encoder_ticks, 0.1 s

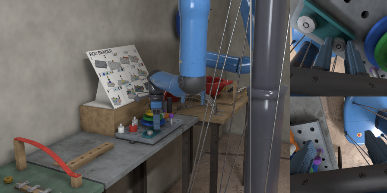R joints -14 -24 124 0 -101 -82, 281 -165 138, 0 0 -100, -99 -11 0, 94. L joints -32 -6 96 0 -90 -115, 350 49 61, 0 0 -100, 54 -84 0, 27. Torso joints 823. Base. Camera -472 1233 546, 58 -78 -23, -80 -59 -2
1887,1780,3461,2048,902,1112,94,1688,1981,3138,2047,1026,735,27,823,0,0,2048

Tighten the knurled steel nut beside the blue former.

1887,1780,3461,2048,901,1112,94,1688,1976,3143,2046,1031,667,0,822,0,0,2048
